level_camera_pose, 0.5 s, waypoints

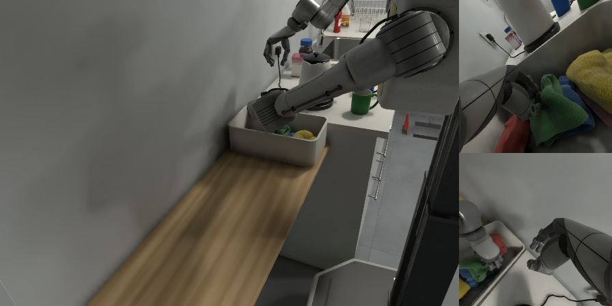R 167 485 1429, 0 100 -1, -98 0 21, 25, tips 15 30 134, 25 71 135, 7 71 135, -11 71 131. L 144 766 1344, 8 98 18, -37 20 -91, 18, tips 17 -37 132, 25 -71 135, 7 -73 134, -11 -71 132. Camera 818, -3 54 84, 100 6 0
R542621607500600499402500521025t500500500i500500500m500500500r500500500 L536692586508598518463520409018t500500500i500500500m500500500r500500500

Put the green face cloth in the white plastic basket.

L536692588509597521463522410000t499494500i499505499m500504500r500502500
